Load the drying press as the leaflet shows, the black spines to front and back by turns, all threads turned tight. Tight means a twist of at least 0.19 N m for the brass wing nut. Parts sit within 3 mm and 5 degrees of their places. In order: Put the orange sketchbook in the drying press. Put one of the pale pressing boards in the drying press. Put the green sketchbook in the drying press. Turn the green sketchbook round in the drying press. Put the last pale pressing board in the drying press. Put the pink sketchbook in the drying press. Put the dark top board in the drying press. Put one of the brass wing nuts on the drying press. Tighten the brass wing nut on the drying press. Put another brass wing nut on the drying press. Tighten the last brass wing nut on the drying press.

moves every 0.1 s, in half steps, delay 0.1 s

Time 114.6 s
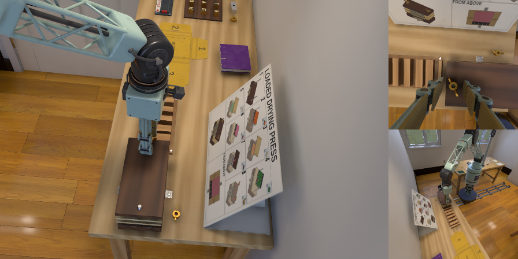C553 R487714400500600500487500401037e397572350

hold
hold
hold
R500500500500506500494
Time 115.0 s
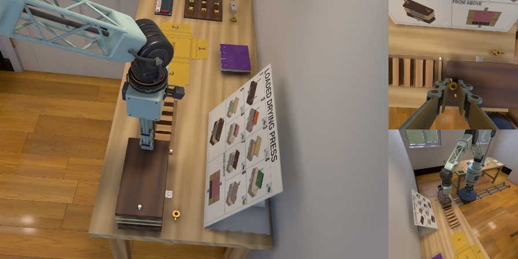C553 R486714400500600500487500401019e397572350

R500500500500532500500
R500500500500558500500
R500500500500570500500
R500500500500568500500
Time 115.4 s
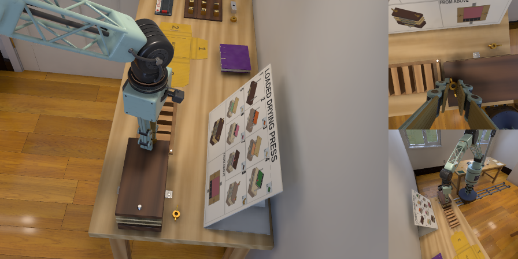C553 R487714400500600500459499409019e397572350

R500500500500544500500
hold
hold
hold
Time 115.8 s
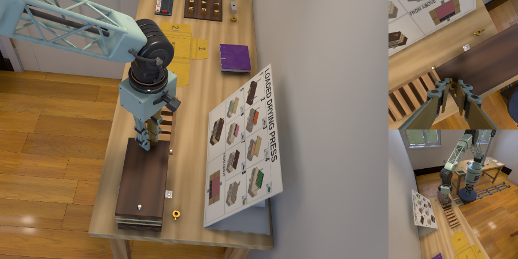C553 R487714400500600500436500423019e397572350

R500500500500530500500
R500500500500562500500
R500500500500574500500
R500500500501570498500
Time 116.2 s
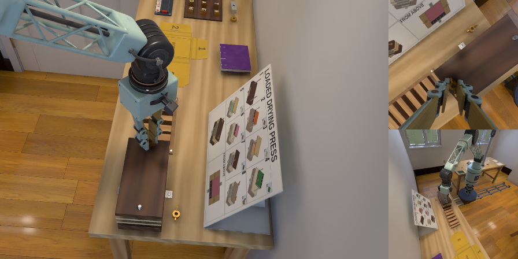C553 R487714400500600500417499444019e397572350

R500500500501544498500
hold
R500500500499508502500
hold
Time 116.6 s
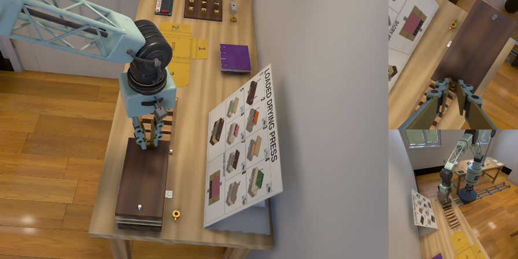C553 R486714400500600500406500465020e397572350

hold
R500500500500506500520
hold
hold
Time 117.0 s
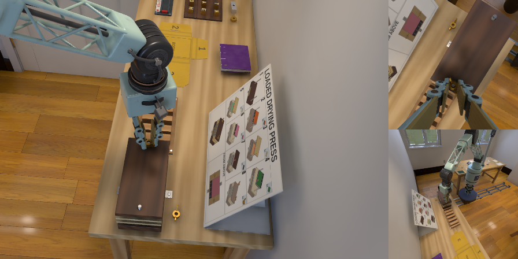C553 R487714400500600500406500466032e397572350

hold
R500498500
R501486498
R502468497500498500500
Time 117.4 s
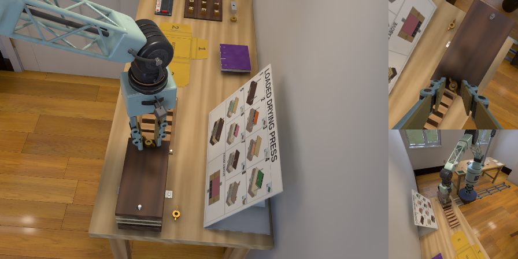C553 R487714400500600500405500468040e396572350

R504442490500492500500
R508426484500484500500
R515430472500476500500
R521444463500468500505
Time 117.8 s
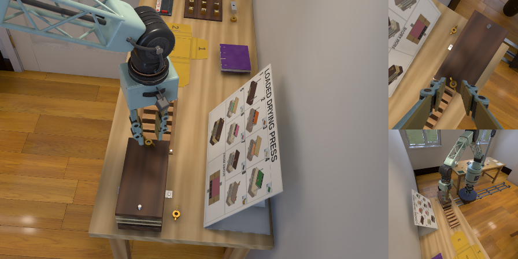C553 R488701397501600500408501460040e394565346

R526462455499462502500
R526474450499462502510
R529488447499462502500
R530498445500462500504
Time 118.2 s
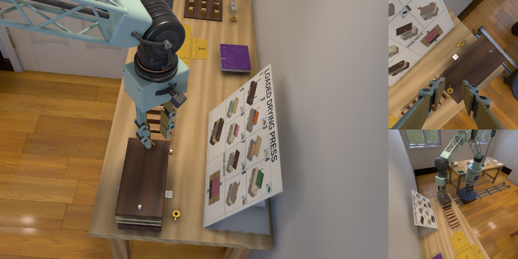C553 R494693386500600500425500433050e396563339

R533512443500462500500
R532524442500462500505
R532540442498462499500
R531552444498462499504
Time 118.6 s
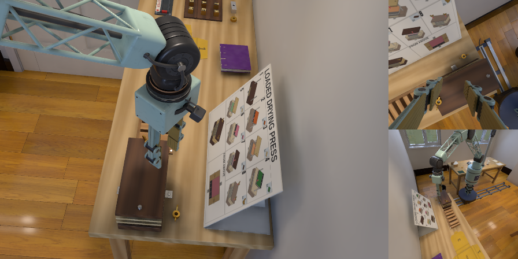C553 R500697375499600501445500417059e401566333

R529564447498462499500
R526574450498462499500
R523584456498466499500
R521594463499468497500
